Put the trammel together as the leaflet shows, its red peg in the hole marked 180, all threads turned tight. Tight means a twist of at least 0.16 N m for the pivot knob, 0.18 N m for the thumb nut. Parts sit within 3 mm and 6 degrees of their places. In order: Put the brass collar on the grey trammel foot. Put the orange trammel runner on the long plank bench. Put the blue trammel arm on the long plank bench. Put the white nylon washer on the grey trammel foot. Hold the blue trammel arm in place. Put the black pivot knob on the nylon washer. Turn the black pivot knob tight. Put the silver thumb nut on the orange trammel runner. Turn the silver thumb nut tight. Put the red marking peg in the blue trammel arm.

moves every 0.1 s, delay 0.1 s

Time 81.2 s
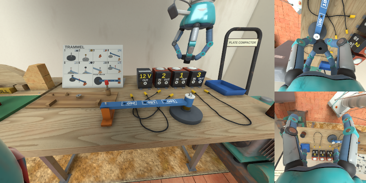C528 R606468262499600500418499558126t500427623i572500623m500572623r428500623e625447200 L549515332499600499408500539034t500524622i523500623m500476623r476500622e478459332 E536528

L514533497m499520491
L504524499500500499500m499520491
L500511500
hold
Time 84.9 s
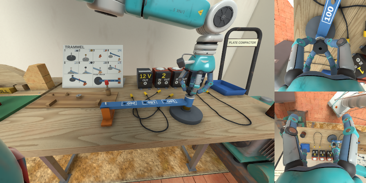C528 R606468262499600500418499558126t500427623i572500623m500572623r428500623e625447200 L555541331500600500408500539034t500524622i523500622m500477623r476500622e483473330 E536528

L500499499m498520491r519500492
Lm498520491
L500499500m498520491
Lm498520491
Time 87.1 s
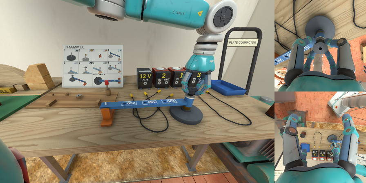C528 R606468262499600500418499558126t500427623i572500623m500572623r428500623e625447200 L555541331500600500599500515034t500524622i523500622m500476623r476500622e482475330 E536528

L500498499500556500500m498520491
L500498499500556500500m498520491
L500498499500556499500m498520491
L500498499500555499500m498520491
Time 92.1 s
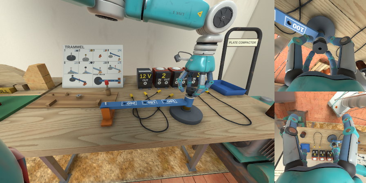C528 R606468262499600500418499558126t500427623i572500623m500572623r428500623e625447200 L555542331500600500508500600051t500532623i532500623m500468623r468500623e482475330 E536528

hold
hold
Lt500496500i495500500m500505500r504500500
hold
Lr504500500
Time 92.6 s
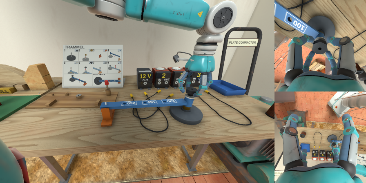C528 R606468262499600500418499558126t500427623i572500623m500572623r428500623e625447200 L555542331500600500506500600045t500529622i529500623m500471623r471500623e483475330 E536528

Lt500496500i495500500m500505500r504500500
Li495500500m500505500r504500500
Lt500497501i501500500m500499500r504500501
Lt500501501i501500500m500499500r501500501
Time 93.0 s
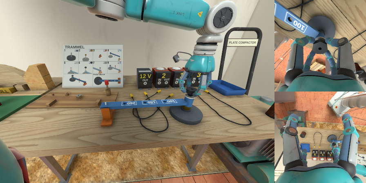C528 R606468262499600500418499558126t500427623i572500623m500572623r428500623e625447200 L555542331500600500506500600041t500527623i528500624m500472623r474500624e483475330 E536528

Lt500496499i490500497m500509497r507500498
Lt500491496i483500494m500517494r514500494
Li485500495m500515495r512500495
L499498499500507500500t500491496i484500494m500516494r514500494
L499498499500520500500
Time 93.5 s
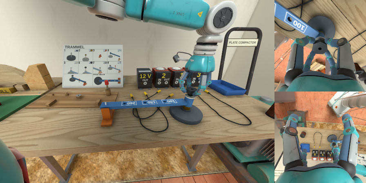C528 R606468262499600500418499558126t500427623i572500623m500572623r428500623e625447200 L555542331500600500510500600037t500525622i526500623m500475623r476500623e483475330 E536528

L499498499500534500500m500515494
L499498499500546500500
L499498500500553500500
L499498500500555499500
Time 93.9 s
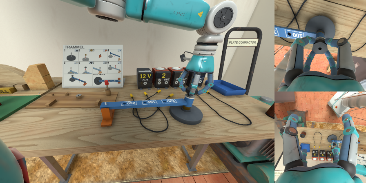C528 R606468262499600500418499558126t500427623i572500623m500572623r428500623e625447200 L555542331500600500566501575037t500525622i526500623m500475623r476500623e483475330 E536528

L499498500500555499500
L499498500501555499500
L499498500501555500500i483500493m500516493r514500494
L499498500500555500500t500490496i481500492m500518492r517500493
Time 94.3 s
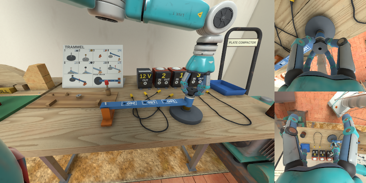C528 R606468262499600500418499558126t500427623i572500623m500572623r428500623e625447200 L555542331500600500600500504037t500525622i526500623m500475623r476500623e482476330 E536528

L500498500500555500500t500488495i479500490m500520491r519500491
L500498500500556499500t500487495i478500490m500521490
L500497500500555499500r520500491
L500497500500555500500
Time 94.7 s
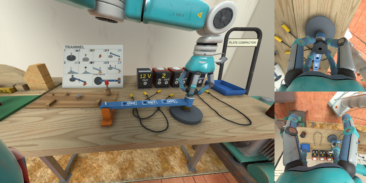C528 R606468262499600500418499558126t500427623i572500623m500572623r428500623e625447200 L555542331500600500572500431036t500525622i525500623m500476623r476500623e482476330 E536528

L500497500500555500500
L500497500500555500500
L500497500500555500500
L500497500500556500500
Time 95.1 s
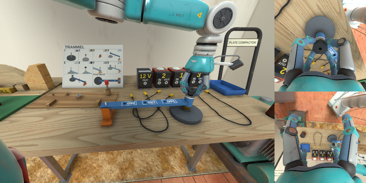C528 R606468262499600500418499558126t500427623i572500623m500572623r428500623e625447200 L555542331500600500499500400036t500525622i525500623m500476622r476500623e482476330 E536528

L500497500500555500500
L500497500500555499500
L500497499500555499500
L500497499500555500500
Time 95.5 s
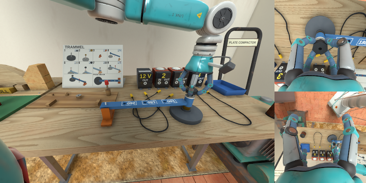C528 R606468262499600500418499558126t500427623i572500623m500572623r428500623e625447200 L555542331500600500427500431036t500525622i525500623m500476622r476500623e482477330 E536528

L500497499500550500500t500490496i482501492m499518493r516501493
L500497499500539500500t500492497i485501494m499514495r513501495
L500497499500525500500i485501494m499514495r513501495
L500497499500512500500i485501494m499515494r513501495
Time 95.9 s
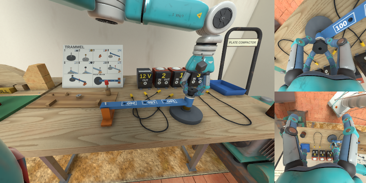C528 R606468262499600500418499558126t500427623i572500623m500572623r428500623e625447200 L555542331500600500402500482036t500525623i525500623m500475623r476500623e482477330 E536528

Li485501494m499515494r513501495
Li485501494m499515494r513501495
Li485501494m498515494r513501495
L500497499500499500500t500496498i492501497m499508497r507501497
L500498499500497500500t500501500i499500500m500501500r501500500
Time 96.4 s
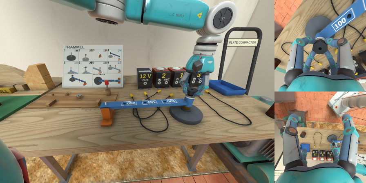C528 R606468262499600500418499558126t500427623i572500623m500572623r428500623e625447200 L555542331500600500401500485037t500526623i526500623m500475623r475500623e482477330 E536528

L500498499500494500500t500501500i501500500m500498500r499500500
L499498499500491500500t500502500i503500500m500497500r498500500
L499499499500483500500t500503500i504500500m500496500r497500500
L499499499500472500500t500504500i505500500m500495500r494500500
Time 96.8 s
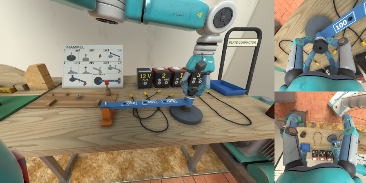C528 R606468262499600500418499558126t500427623i572500623m500572623r428500623e625447200 L555542331500600500405500470042t500528623i528500623m500473623r473500623e482477330 E536528

L499499499500462500500m500496500r495500500
L499499499500454500500t500502500m500497500
L499499500500449500500
L499499500500447500500
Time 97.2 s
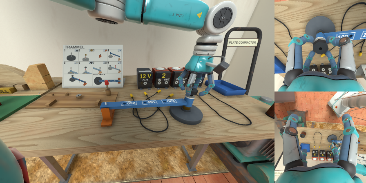C528 R606468262499600500418499558126t500427623i572500623m500572623r428500623e625447200 L555542331500600500442500419050t500532623i532500623m500469623r468500623e482477330 E536528

L499498499500446501500
L500498499500447501500
L500498499501447500500
L499499499501447500500
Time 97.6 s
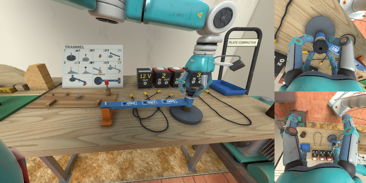C528 R606468262499600500418499558126t500427623i572500623m500572623r428500623e625447200 L555542331500600500517500401050t500532623i532500623m500468623r468500623e483476330 E536528

L499499499500447500500
L499498499500447500500
L500498499500446500500
L500498499500446500500
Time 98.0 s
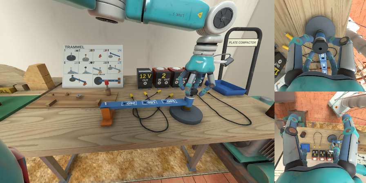C528 R606468262499600500418499558126t500427623i572500623m500572623r428500623e625447200 L555542331500600500581500442050t500532623i532500623m500468623r468500623e482476330 E536528

L499499499500447500500
L499499499500447500500
L499498500500446500500
L500498499501446500500
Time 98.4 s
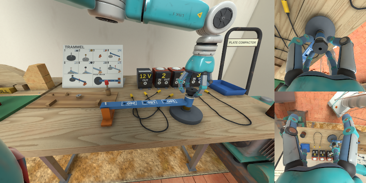C528 R606468262499600500418499558126t500427623i572500623m500572623r428500623e625447200 L555542331500600499599500516050t500532623i532500623m500468623r468500623e482476330 E536528

L500498499501447500500
L500499499500447500500
L499499500500447500500
L499499499500447500500
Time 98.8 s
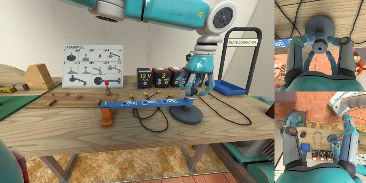C528 R606468262499600500418499558126t500427623i572500623m500572623r428500623e625447200 L555542331500600500558500581050t500532623i532500623m500468623r468500623e483476330 E536528

L499498499500453500500
L499498499500462500500
L500499499500475500500
L500499499500489500500
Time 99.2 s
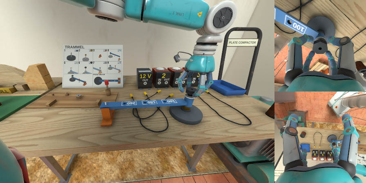C528 R606468262499600500418499558126t500427623i572500623m500572623r428500623e625447200 L555542331500600500506500600050t500532623i532500623m500468623r468500623e482475330 E536528

L499499499500497500500
hold
hold
hold
Lt500496500i496500500m500504500r504500500
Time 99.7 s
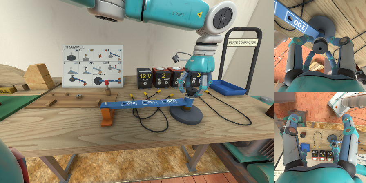C528 R606468262499600500418499558126t500427623i572500623m500572623r428500623e625447200 L555542331500600500503500600050t500532623i532500623m500468623r468500623e482475330 E536528

Li495500500m500505500r505500500
Lt500496500i495500500r505500500
Lt500496500i495500500m500505500r505500500
Lt500496500i495500500m500505500r505500500
Lt500496500i495500500m500505500r505500500
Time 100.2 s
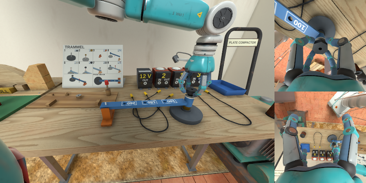C528 R606468262499600500418499558126t500427623i572500623m500572623r428500623e625447200 L555542331500600500504500600039t500526623i526500623m500474623r474500623e482475330 E536528

Lt500497499i495500498m500505498r505500498
Lt500492496i487500494m500513494r513500494
Lt500486494i479500490m500520490r521500490
L500498500t500486494i479500490m500521490r521500490
L500497500500502500500m500520491
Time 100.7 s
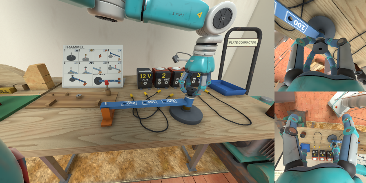C528 R606468262499600500418499558126t500427623i572500623m500572623r428500623e625447200 L555542331500600500504500600035t500524622i524500623m500476622r476500623e482475330 E536528

L500497499500513500500
L500497499500527500500
L500497500500541500500
L500497500500550499500
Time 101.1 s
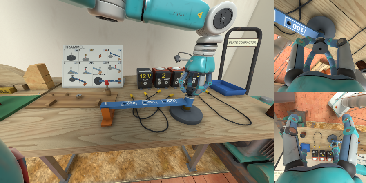C528 R606468262499600500418499558126t500427623i572500623m500572623r428500623e625447200 L555542331500600500531500595035t500524622i524500623m500476622r476500623e483476330 E536528

L500497499500554499500
L500497500500555500500
L500497500500556500500
L500497499500555499500
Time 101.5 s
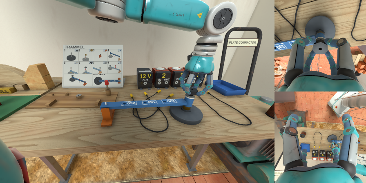C528 R606468262499600500418499558126t500427623i572500623m500572623r428500623e625447200 L555542331499600500589501545035t500524622i524500623m500476622r476500623e483476330 E536528

L500497499500556499500
L500497500500555500500
L500497500500556500500
L500497499500556499500
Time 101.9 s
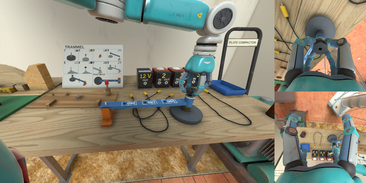C528 R606468262499600500418499558126t500427623i572500623m500572623r428500623e625447200 L555542331500600500594500466035t500524622i524500623m500476622r476500623e483476330 E536528

L500497499500555499500
L500497500500555500500
L500497499500555500500
L500497499500556500500
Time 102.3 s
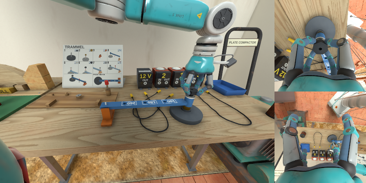C528 R606468262499600500418499558126t500427623i572500623m500572623r428500623e625447200 L555542331500600500540500408035t500524622i524500623m500476622r476500623e482477330 E536528

L500497500500556500500
L500497499500555500500
L500497499500555499500
L500497500500556499500
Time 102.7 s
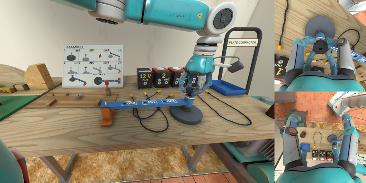C528 R606468262499600500418499558126t500427623i572500623m500572623r428500623e625447200 L555542331500600500461500408035t500524622i524500623m500476622r476500623e482477330 E536528

L500497500500556500500
L500497499500554500500
L500497499500544500500
L500497500500532500500
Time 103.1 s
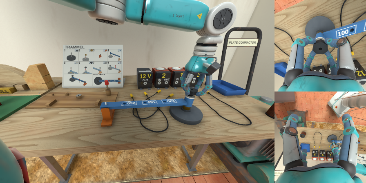C528 R606468262499600500418499558126t500427623i572500623m500572623r428500623e625447200 L555542331500600500407500463035t500524622i524500623m500476622r476500623e482477330 E536528

L500497500500518500500
hold
hold
hold
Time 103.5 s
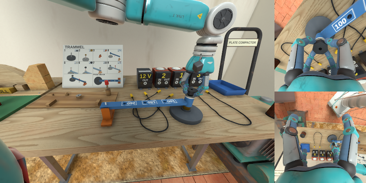C528 R606468262499600500418499558126t500427623i572500623m500572623r428500623e625447200 L555542331500600500401500485035t500524623i524500623m500476622r476500623e483477330 E536528

L499497500501498499500t500493497i489500496m500510496r510500496
L499497500501496499500t500499500i499500500m500501500r501500500
L500497500500492500500t500501500i501500500m500499500r499500500
L500498499500487501500t500503500i502500500m500498500r498500500
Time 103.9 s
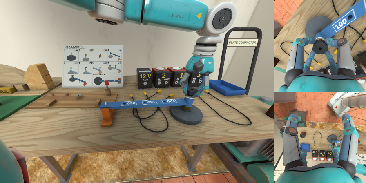C528 R606468262499600500418499558126t500427623i572500623m500572623r428500623e625447200 L555542331500600500402500479038t500526623i526500623m500475623r475500623e482477330 E536528

L499498499500477500500t500503500i503500500m500497500r497500500
L499499499500467500500t500505500i505500500m500494500r494500500
L499499499500457500500
L499499499500451500500
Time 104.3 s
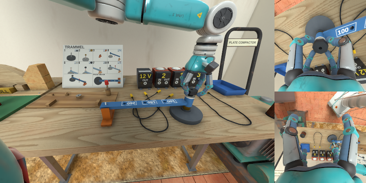C528 R606468262499600500418499558126t500427623i572500623m500572623r428500623e625447200 L555542331500600500422500438048t500531623i530500623m500470623r470500623e482477330 E536528

L499499499500448500500
L499499499500447500500
L499499499500447500500
L500498499500447500500
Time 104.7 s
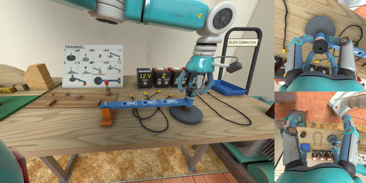C528 R606468262499600500418499558126t500427623i572500623m500572623r428500623e625447200 L555542331500600500488500401050t500532623i532500623m500468623r468500623e482477330 E536528

L500498500500447500500
L499498499500447500500
L499499499500447500500
L499499499500447500500
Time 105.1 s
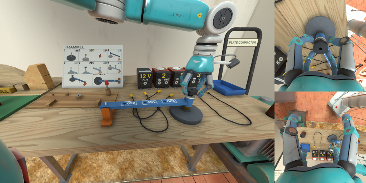C528 R606468262499600500418499558126t500427623i572500623m500572623r428500623e625447200 L555542331500600500561500421051t500532623i532500623m500468623r468500623e482477330 E536528

L500499499500447500500
L500498499500447500500
L499498499500447500500
L499498499500447500500
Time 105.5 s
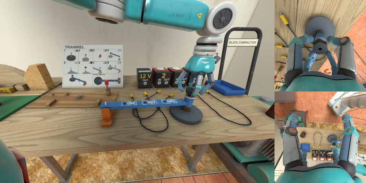C528 R606468262499600500418499558126t500427623i572500623m500572623r428500623e625447200 L555542331500600500599500487051t500532623i532500623m500468623r468500623e482476330 E536528

L499498500500447500500
L500498499500447501500
L500499499500447501500
L500499499500448500500e500497500
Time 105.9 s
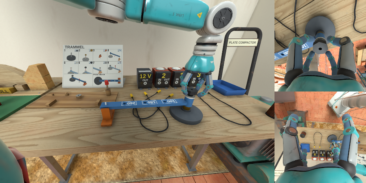C528 R606468262499600500418499558126t500427623i572500623m500572623r428500623e625447200 L555542331500600500580500560051t500532623i532500623m500468623r468500623e483476330 E536528

L499498500501447500500
L499498499500448500500
L500498499500457500500
L499499499500469500500
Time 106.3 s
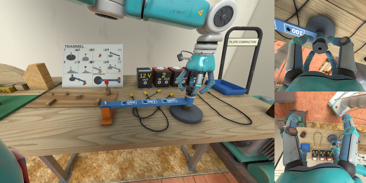C528 R606467262499600500418499558126t500427623i572500623m500572623r428500623e625446200 L555541331500600500520500598051t500532623i532500623m500468623r468500623e483474330 E536528

L499499499500483500500
L499498499500494500500
hold
hold
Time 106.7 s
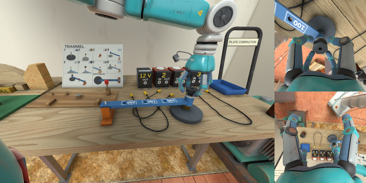C528 R606467262499600500418499558126t500427623i572500623m500572623r428500623e625446200 L555541331500600500504500600051t500532623i532500623m500468623r468500623e483474330 E536528

Lt500496500i495500500m500504500r504500500
Lt500495500r505500500
Lt500495500i495500500m500505500r505500500
Lt500495500i494500500m500505500r505500500
Lt500495500i495500500m500505500r505500500
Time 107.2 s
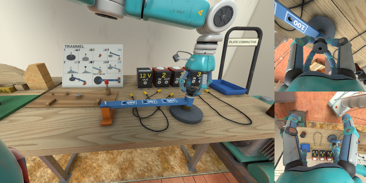C528 R606467262499600500418499558126t500427623i572500623m500572623r428500623e625446200 L555541331500600500505500600040t500526623i526500623m500473623r473500623e483474330 E536528

Lt500495500i494500500m500505500r505500500
L500499499t500501500i499500499m500500501r502500500
Lt500492497i487500495m500511496r512500496
Lt500484492i476500488m500523489r522500489
Lt500478488i468500481m500530482r530500482
L500499499500502500500t500479489i469500482m500529483r529500483
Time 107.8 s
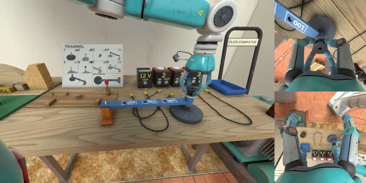C528 R606467262499600500418499558126t500427623i572500623m500572623r428500623e625446200 L555541331500600500505500600033t500523623i523500623m500476623r477500623e483474330 E536528

L500498499500513500500t500485494i477500489m500521490r521500490
L500498499500527500500t500486494r520500491
L500498499500539500500i478500489m500520490
L500498499500547499500
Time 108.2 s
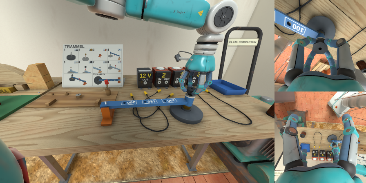C528 R606467262499600500418499558126t500427623i572500623m500572623r428500623e625446200 L555541331500600500531500595033t500523623i523500623m500477623r477500623e483474330 E536528

L500498499500550499500
L499498500500551500500
L500498500500551500500t500484492i475500487m500523488r523500488
L500498500500551500500t500486493i478500489m500520490r520500490
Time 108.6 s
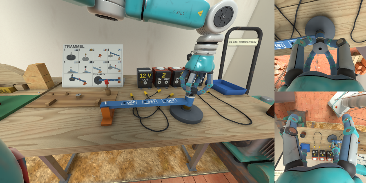C528 R606467262499600500418499558126t500427623i572500623m500572623r428500623e625446200 L555541331500600500587500550033t500523623i523500623m500476623r477500623e483475330 E536528

L499498500500551499500t500485493i476500488m500522489r522500489
L499498500500550499500t500483492i474500486m500525487r525500487
L500498500500551500500t500484493i476500488m500523489r523500489
L500498500500551500500t500486494i478500489m501520490r520500490
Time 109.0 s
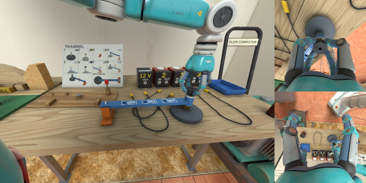C528 R606467262499600500418499558126t500427623i572500623m500572623r428500623e625446200 L555541331500600500598500478033t500523622i523500623m500477623r477500623e482475330 E536528

L500498500500550500500t500484492i475500487m501523488r523500488
L500498500500551500500t500482491i473500485m501526486r526500486
L500498500500551500500t500480490i470500483m501528484r529500484
L500498500500551499500r529500483
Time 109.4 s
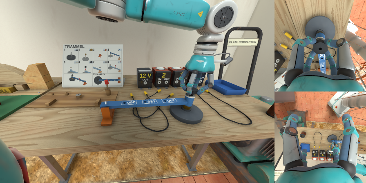C528 R606467262499600500418499558126t500427623i572500623m500572623r428500623e625446200 L555541331500600500557500418033t500523622i523500623m500477622r477500623e483476330 E536528

L500498500500551499500
L500497500500551500500
L500497500500551500500
L500497500500550500500
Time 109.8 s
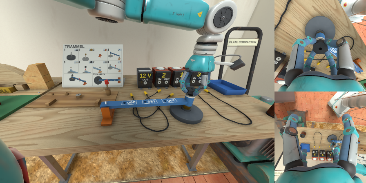C528 R606467262499600500418499558126t500427623i572500623m500572623r428500623e625446200 L555541331500600500485500401033t500523623i523500623m500477622r477500623e482476330 E536528

L500497500500546499500
L500497500500540500500
L500497500500533500500
L500497500500526500500
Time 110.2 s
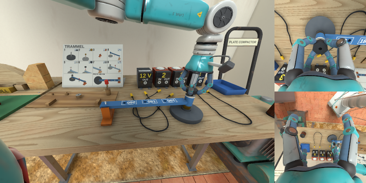C528 R606467262499600500418499558126t500427623i572500623m500572623r428500623e625446200 L555541331500600500430499429033t500523623i523500623m500477622r477500623e483476330 E536528

L500497500500519499500
L500497500501514499500
L500497500501508500500
hold
